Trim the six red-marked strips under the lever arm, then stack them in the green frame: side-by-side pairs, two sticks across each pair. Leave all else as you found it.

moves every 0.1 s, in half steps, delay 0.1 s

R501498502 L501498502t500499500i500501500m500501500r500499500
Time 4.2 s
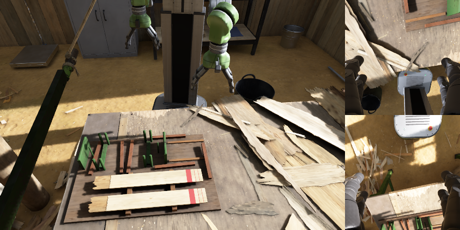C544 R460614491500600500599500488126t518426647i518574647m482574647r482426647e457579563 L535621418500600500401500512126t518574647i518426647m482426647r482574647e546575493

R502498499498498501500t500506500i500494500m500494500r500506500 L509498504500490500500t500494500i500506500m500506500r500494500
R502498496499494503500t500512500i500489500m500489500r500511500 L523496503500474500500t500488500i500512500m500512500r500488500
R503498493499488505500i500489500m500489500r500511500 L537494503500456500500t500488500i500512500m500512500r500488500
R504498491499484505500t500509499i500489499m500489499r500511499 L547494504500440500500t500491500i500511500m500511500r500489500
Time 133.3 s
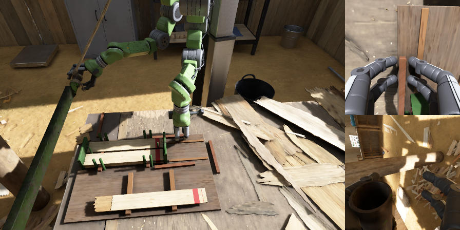C544 R373654474419549469546587517072t518454647i518542646m482542646r482455646e474633547 L505671400500600500509500400017t518517647i518483646m482483646r482516646e517624471

Li500505500m500505500
Lt500497499i500503499m500503499r500497499
L502504499t500494497i500508497m500508497r500492497
L509504499t500491496i500512495m500511495r500488495
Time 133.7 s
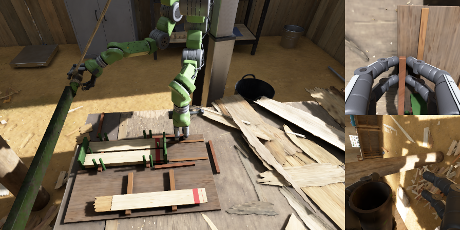C544 R373654474419549469546587517072t518454647i518542646m482542646r482455646e474633547 L505671400500600500509500400010t518513647i518487647m482487647r482513647e517624471

L511492498t500492497i500511496m500510496r500490496
L505474497t500493497i500511495
L500450496
L498426497
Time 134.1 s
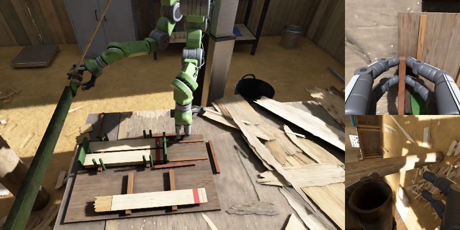C544 R373654474419549469546587517072t518454647i518542646m482542646r482455646e474633547 L507668400500600500509500400007t518511646i518488646m482488646r482511646e517622471

L497412495502500499500i500510496
L493408492
L474426481e499454487
L445458463t500492497i500511496m500510496r500490496e495476468
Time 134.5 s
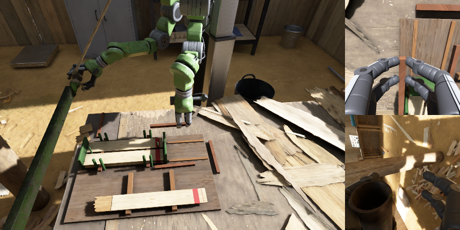C544 R373654474419549469546587517072t518454647i518542646m482542646r482455646e474633547 L506650400500600500509500400007t518511646i518488646m482488646r482511646e516612469

Re515510517 L422486451500496500500e497490483
L413500449500488500500
Re515506517 L418506456501480502500e481504460
L427506464501472502500
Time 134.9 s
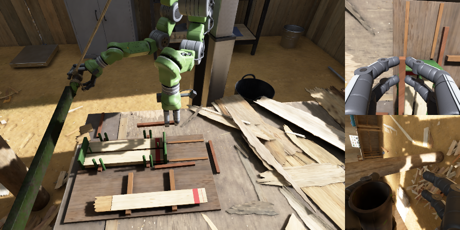C544 R373654474419550469547587517073t518454647i518542646m482542646r482455646e474633547 L493644392501600500512500401007t518511646i518488646m482488646r482511646e513609458

L437506473500466500500
L443506479500464500500
L447506483498464501500t500494497i500510496m500509496r500491496
L449506484498464501500
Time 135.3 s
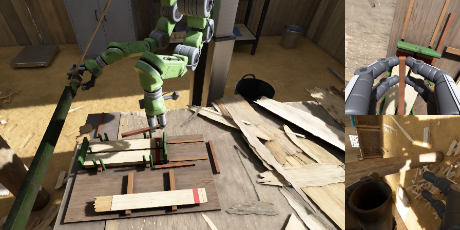C544 R373654474419549469547587517073t518454647i518542646m482542646r482455646e474633547 L480644387501600501534500406007t518511646i518488646m482488646r482511646e508610448

L450506486498466501500
L452506487501466502500t500493497i500511495m500510496r500490496
L453506488501466502500t500491496i500513494m500512495r500488495
L452506489500464500500i500514494m500513495
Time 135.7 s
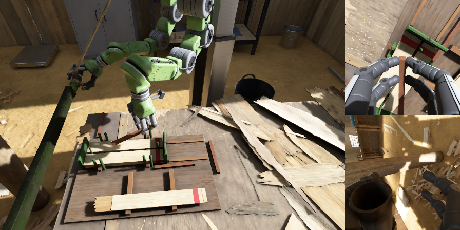C544 R373654474419550469547587517073t518454647i518542646m482542646r482455646e474633547 L470644385500600500557500418007t518511646i518488646m482488646r482511646e503610444

L453506491500464500500r500487494
L454506493500466500500t500490496e491488505
L454506493498466501500e491488505
L453506496498464501500e491490508
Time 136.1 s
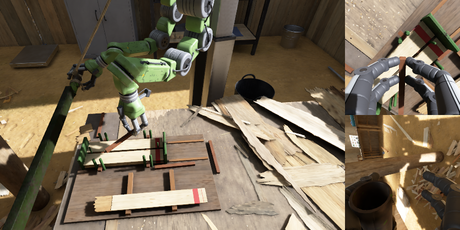C544 R373654474419549469547587517073t518454647i518542646m482542646r482455646e474633547 L461644383501600501576500435007t518511646i518488646m482488646r482511646e499610440

Re514512515 L454508497500464500500e500494512
Re514508515 L451508497500464500500e488498503
Re514504515 L451514499500464500500e486506504
Re515498517 L451516499500466500500e487504506
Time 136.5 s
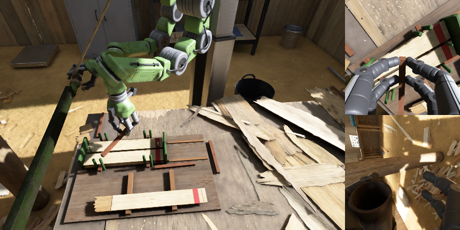C544 R373654474419549469547587517073t518454647i518542646m482542646r482455646e474633547 L451645384501600500590499456007t518511646i518488646m482488646r482511646e494608438

Re515498517 L450520502501466502500e488502507
Re515498517 L448522503501464502500e486502508
Re515498517 L445522505498466501500e485502509
Re515498517 L443522506498466501500e483504510
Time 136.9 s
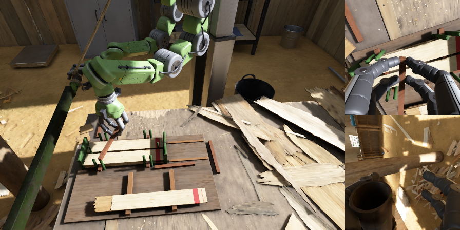C544 R373654474419549469546587517073t518454647i518542646m482542646r482455646e474632547 L441647385501600501598500480007t518511646i518488646m482488646r482511646e489609436

L447522509500470500500t500491497i500513495m500512495r500488495
L451520508500474500500
L457518507500480500500
L464516506499484503500
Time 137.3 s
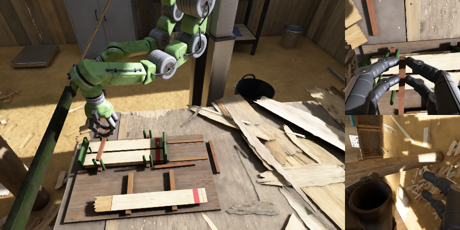C544 R373654474419550469547587517073t518454647i518542646m482542646r482455646e474631547 L431650387501600500600499501007t518511646i518488646m482488646r482511646e483610434

L476512503499490503500t500493496i500511495m500510496r500490496
L486508499t500494497i500510496m500509497r500491497
Li500509496m500508497r500492497
Lt500493497i500510496m500509496r500491496
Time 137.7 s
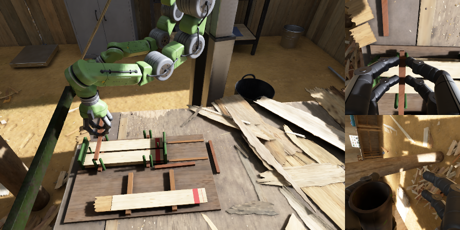C544 R373654474419550469547587517073t518454647i518542646m482542646r482455646e474631547 L426652388500600500600500509007t518511646i518488646m482488646r482511646e480611434

Lt500492497i500512495m500511496r500489495
hold
Lm500511495
L497508495
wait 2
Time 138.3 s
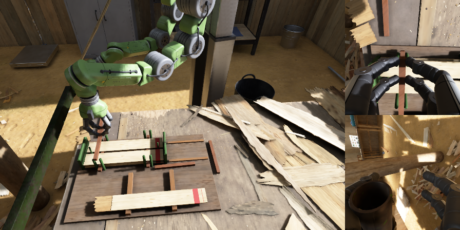C544 R373654474419550469547587517073t518454647i518542646m482542646r482455646e474631547 L426652388500600500600500509007t518511646i518488646m482488646r482511646e481611434

hold
L495508496
L495514496502502499500
L495528496
L498542497
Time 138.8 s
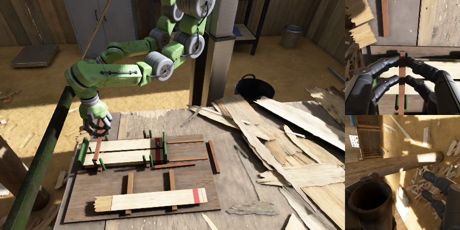C544 R373654474419550469547587517073t518454647i518542646m482542646r482455646e474631547 L426653388500600500600500508007t518511646i518488646m482488646r482511646e480612434

L498548497
L498546497
L495538496
L495530496
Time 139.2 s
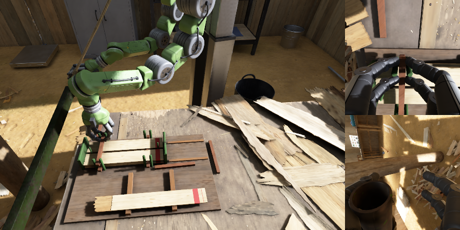C544 R373654474419550469547587517073t518454647i518542646m482542646r482455646e474631547 L426661388500600501600500508007t518511646i518488646m482488646r482511646e481616435

L495518496
hold
hold
Lt500494497i500509496m500508497r500492496
Lt500498499i500503499m500503499r500497499
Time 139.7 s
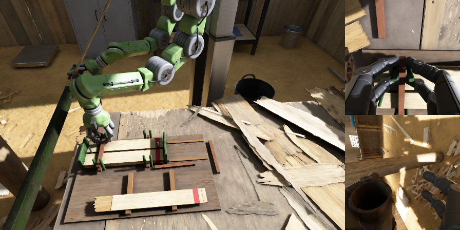C544 R373654474419550469547587517073t518454647i518542646m482542646r482455646e474631547 L426663388500600500600500508007t518511646i518488646m482488646r482511646e481617435

Lt500501500i500499500m500499500r500501500
Lt500501500i500499500m500499500r500501500
Lt500502500i500498500m500498500r500502500
Lt500502500i500498500m500498500r500502500
Lt500503500i500497500m500497500r500502500
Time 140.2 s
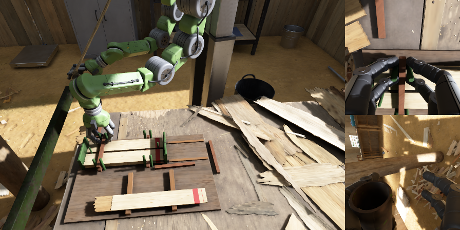C544 R373654474419550469547587517073t518454647i518542646m482542646r482455646e474631547 L426663388500600500600500508011t518513646i518486646m482486646r482513646e481617435

Lt500503500i500498500m500498500r500502500
L498502497r500502500
L498484497i500499500
L498460497
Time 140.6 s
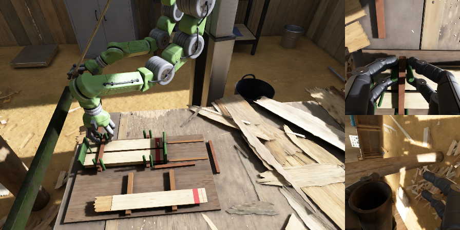C544 R373654474419550469547587517073t518454647i518542646m482542646r482455646e474631547 L426663388500600500600500508017t518516646i518484646m482484646r482515646e481617435

L499434494500504500500r500501500
L508420490500512500500m500499500
L541436482502522499500
L575464473502532499500
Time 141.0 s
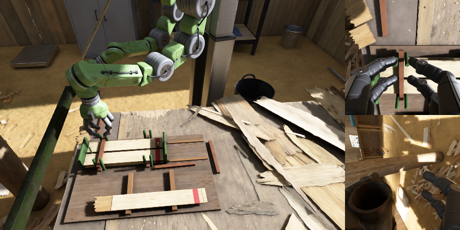C544 R373654474419550469547587517073t518454647i518542646m482542646r482455646e474631547 L427650388499600500600501505018t518517646i518483646m482484646r482517646e481611434

L595490468503540501500
L600500465503544501500
Re514506515 L602506464503548501500e567466530
Re514508515 L602508464503550501500e561470528
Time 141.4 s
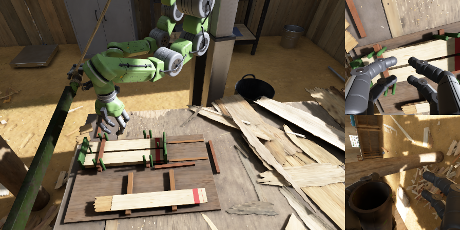C544 R373654474419550469547587517073t518454647i518542646m482542646r482455646e474631547 L445644383498600501598502479018t518517646i518483646m482483646r482517646e491607435

L601508467503552501500e553490522
L601508467503554501500e547506516
L600506465503554501500e543502514
L602506464503554501500e541494513
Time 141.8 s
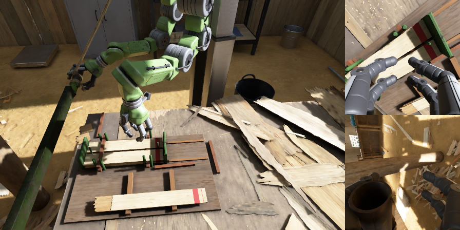C544 R373654474419549469546587517073t518454647i518542646m482542646r482455646e474632547 L467644377497600504583504445018t518517646i518483646m482483646r482517646e501604437

Re515502517 L602506464503554501500e538492510
Re515506517 L603508466501554502500e537490508
L599516466501552502500e533496504
L594526467503550501500e532498502
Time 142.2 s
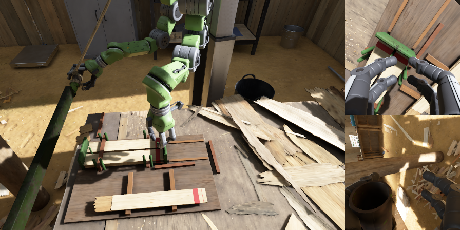C544 R373654474419549469546587517073t518454647i518542646m482542646r482455646e474632547 L489644370497600506556507418018t518517646i518483646m482483646r482517646e508604435

L581550472502546499500e526510505
L564570475500540500500e523518512
Re515494517 L547578481500532500500
L535568484500526500500
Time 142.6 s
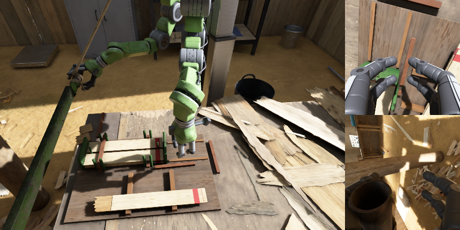C544 R373654474419549469546587517073t518454647i518542646m482542646r482455646e474633547 L507653365498600508527509404018t518517646i518483646m482483646r482517646e513606433

L522554489500518500500
L512544493500510500500
L503524493
hold
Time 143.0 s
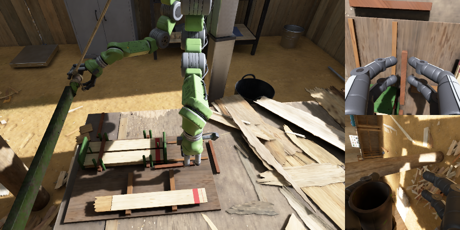C544 R373654474419550469547587517073t518454647i518542646m482542646r482455646e474631547 L512663364498600509513509401018t518517646i518483646m482483646r482517646e514609432

hold
hold
L497520495500502500500
L497536495t500497499i500504499m500504499r500496499
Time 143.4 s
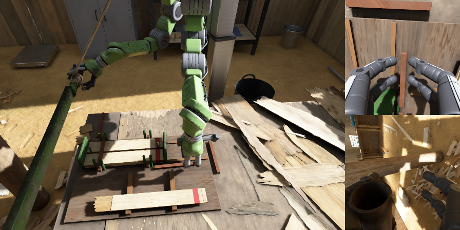C544 R373654474419550469547587517073t518454647i518542646m482542646r482455646e474631547 L512664364498600509513509401018t518517646i518483646m482483646r482517646e515610432

L498540497t500499500i500501500m500501500r500500501
L498530497499500498500t500497499i500504499m500503499r500497499
L498520497t500501501i500499501m500499501r500501501
hold
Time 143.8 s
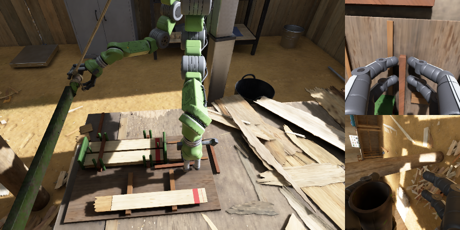C544 R373654474419550469547587517073t518454647i518542646m482542646r482455646e474631547 L512670364499600509512509401014t518515646i518485646m482485646r482516646e514612432

Li500498501
Lt500501500r500501500
Lt500497500i500503500m500502500r500497500
Lt500495500i500505500m500505500r500495500
hold
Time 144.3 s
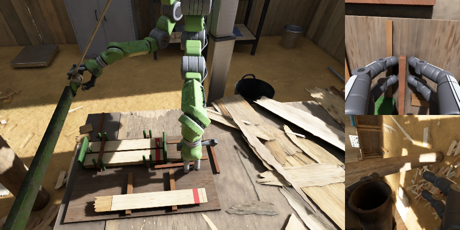C544 R373654474419550469547587517073t518454647i518542646m482542646r482455646e474631547 L512671364499600508512509401015t518516647i518484647m482484646r482516647e514613432

Lt500496498i500505498m500505498r500495498
Lt500493497i500511496m500510496r500490496
Lt500491496i500513494m500512495r500488494
L498502497
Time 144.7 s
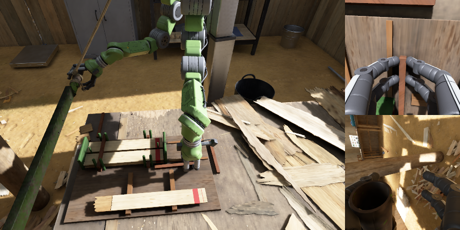C544 R373654474419550469547587517073t518454647i518542646m482542646r482455646e474631547 L512671364499600508512509401008t518512646i518488646m482488646r482512646e514613432

L493488500500492500500i500513494r500488495
L484472505500482500500
L477460509502472499500
L472454512503464501500i500512495
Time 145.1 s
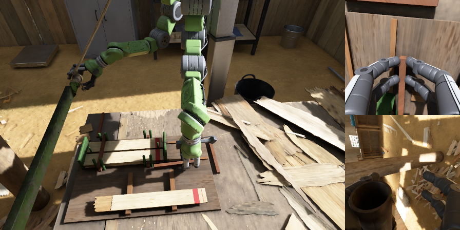C544 R373654474419550469547587517073t518454647i518542646m482542646r482455646e474631547 L511668365499600508518508402007t518512646i518489646m482488646r482511646e514612433

L472454515501460502500
L472458515501460502500
L472462515502460499500
L471466513503460501500
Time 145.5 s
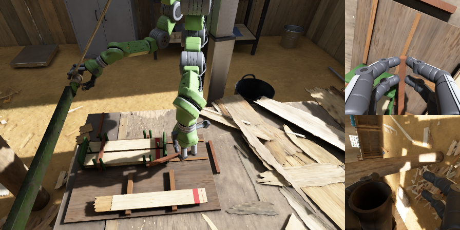C544 R373654474419550469547587517073t518454647i518542646m482542646r482455646e474631547 L506657368496600507543508410007t518512646i518489646m482488646r482511646e513610436

L470472516503458501500
L468476517503460501500
L465480519502460499500
L463486520500460500500
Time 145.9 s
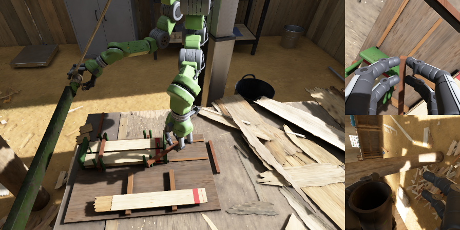C544 R373654474419550469547587517073t518454647i518542646m482542646r482455646e474631547 L500650372494600507567509427007t518512646i518489646m482488646r482511646e512608439

L460494522501460502500
L460500522501460502500
L458504523503460501500
L457508526503460501500
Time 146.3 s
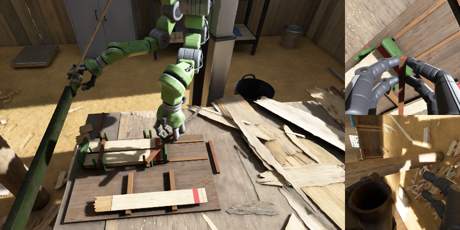C544 R373654474419550469547587517073t518454647i518542646m482542646r482455646e474631547 L492647378492600504586509449007t518512646i518489646m482488646r482511646e511610443

Re515506517 L457512526501458502500e502506543
L457514526501460502500e505506544
Re515504517 L454516528500460500500e504510542
L451518527502460499500e505514539
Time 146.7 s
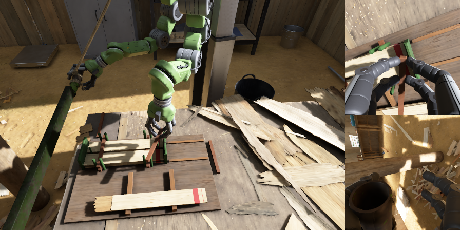C544 R373654474419549469546587517073t518454647i518542646m482542646r482455646e474632547 L484648384490599502597510476007t518512646i518489646m482488646r482511646e510613448

L453520526503464501500e507508538
L459520525501470502500e509504539
L465516519501478502500
L473514514500484500500
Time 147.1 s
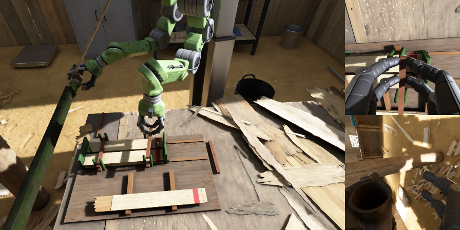C544 R373654474419550469546587517073t518454647i518542646m482542646r482455646e474632547 L474651390490600500599510502007t518512646i518489646m482488646r482511646e510616453

L484510505
hold
L498506497501500502500
L498506497
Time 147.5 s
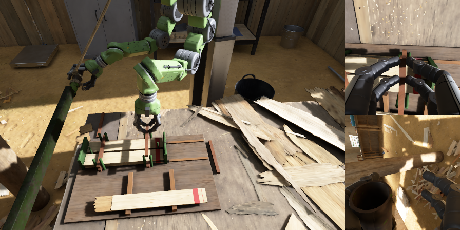C544 R373654474419549469546587517073t518454647i518542646m482542646r482455646e474632547 L471652392490600499599510509007t518512646i518489646m482488646r482511646e510617454

hold
hold
L495508496
L495514496500498500500
L495528496
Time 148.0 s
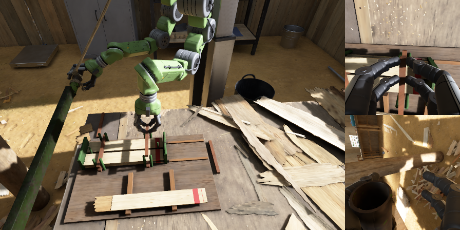C544 R373654474419550469546587517073t518454647i518542646m482542646r482455646e474632547 L471652392489599499599511509007t518512646i518489646m482488646r482511646e510617454

L498542497
L498548497
L498546497
L498538497
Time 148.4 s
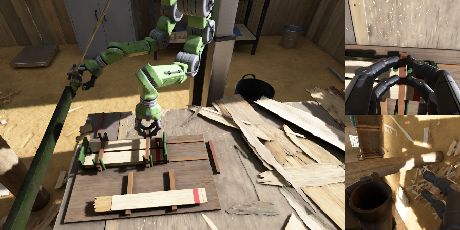C544 R373654474419550469547587517073t518454647i518542646m482542646r482455646e474632547 L471658392489599499599511510007t518512646i518489646m482488646r482511646e510621454

L496528498
L498516497
hold
hold
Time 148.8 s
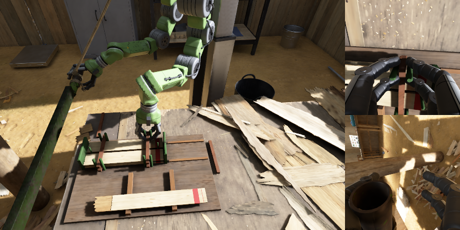C544 R373654474419550469547587517073t518454647i518542646m482542646r482455646e474632547 L471663392489599499599511510007t518512646i518489646m482488646r482511646e511624455

hold
Lt500496498i500506498m500506498r500495498
Lt500501500i500501500m500501500r500499500
Li500499500m500499500r500501500
Lt500501500i500498500m500498500r500501500
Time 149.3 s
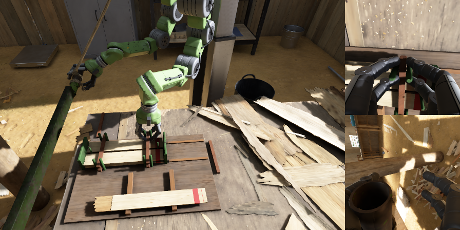C544 R373654474419550469546587517073t518454647i518542646m482542646r482455646e474632547 L471663392489599499599511510009t518513646i518488647m482488646r482513646e511624455

Lt500502500i500498500m500498500r500502500
Lt500503500i500497500m500497500r500503500
hold
hold
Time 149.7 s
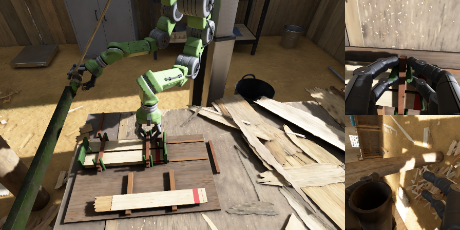C544 R373654474419550469546587517073t518454647i518542646m482542646r482455646e474632547 L471663392489599499599511510014t518516647i518485647m482485646r482515646e511624455

Lt500501500i500498500
Lm500499500r500501500
L498494497
L498472497
L497446495
Re515506517 L497422495e503442505
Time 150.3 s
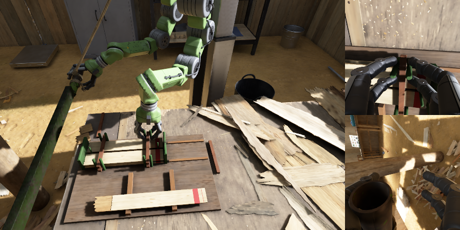C544 R373654474419549469546587517073t518454647i518542646m482542646r482455646e474632547 L471661392489599499599511510018t518517647i518483647m482483646r482517646e510623455

L499424475501512497500
L504448441500532496500
L511478409498548497500
L513494394498560497500
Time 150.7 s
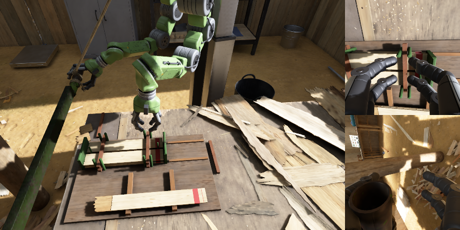C544 R373653474419549469546587517073t518454647i518542646m482542646r482455646e474632547 L472646387491600500600509500018t518517647i518483647m482483646r482517646e508612449

L514504391498566497500
L513506394495570496500
L512506397495570496500
L511506398495570496500
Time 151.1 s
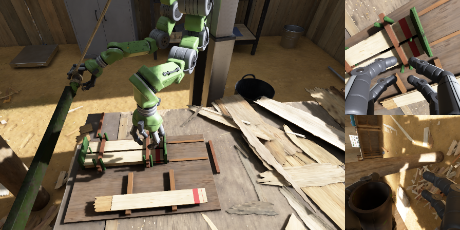C544 R373654474419549469546587517073t518454647i518542646m482542646r482455646e474632547 L475644367493600502590507456018t518517647i518483647m482483646r482517646e503604432

L511516398493570497500
L512528399493570497500
L512544404495568496500
L511558409495566496500
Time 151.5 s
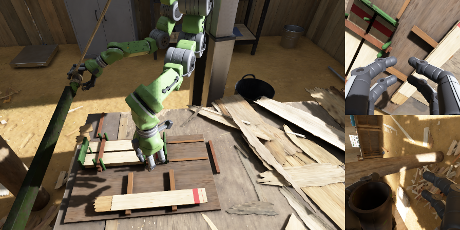C544 R373654474419549469547587517073t518454647i518542646m482542646r482455646e474632547 L478646347497600503557504418018t518517647i518483647m482483646r482517646e501597415

L509566418495558499500
L505562427495546499500
L503552442495532499500
L500544461495520499500e505514492
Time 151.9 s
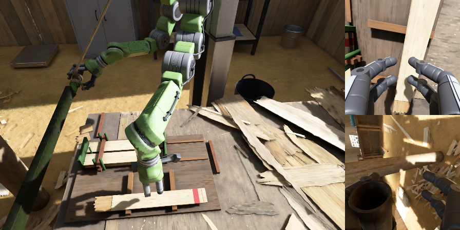C544 R373654474419550469547587517073t518454647i518542646m482542646r482455646e474632547 L481656331500600502520502402018t518517647i518483647m482483646r482517646e499593402

Re513508513 L499534475497512499500e506526506
L496522486e508524514
Re514490515 Le509512518
hold
